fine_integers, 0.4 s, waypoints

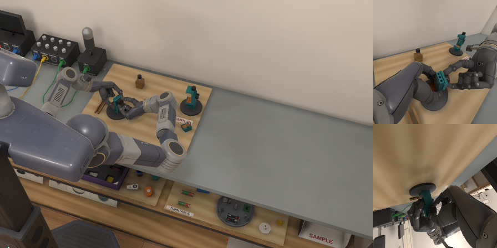R 530 -89 910, 36 93 -3, -61 22 -76, 10, tips 14 30 124, 15 63 125, 7 45 63, -10 42 57, -22 41 51. L 543 -58 882, -25 -64 -73, -93 36 1, 28, tips 15 -25 124, 24 -66 125, 7 -68 125, -10 -43 56, -22 -42 51. Base. Camera -529 -680 2255, 60 17 -78, 31 -95 3
53033,-8887,90959,-13763,8205,2602,956,1444,2959,12426,1519,6336,12498,661,4494,6316,-1009,4168,5666,-2157,4103,5140,54332,-5845,88235,13954,-20236,5414,2750,1523,-2483,12426,2361,-6629,12486,674,-6838,12497,-1033,-4313,5596,-2198,-4153,5081,0,0,0

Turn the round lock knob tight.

53070,-8857,90910,-11852,11079,5944,0,1710,4680,11918,1754,4810,12007,659,4515,6309,-949,4123,5677,-2157,4203,5040,54270,-5904,88205,13917,-20234,5444,1319,1607,-4605,11827,2236,-5649,12207,635,-5797,12154,-1047,-4340,5585,-2155,-4153,5072,-23,46,3
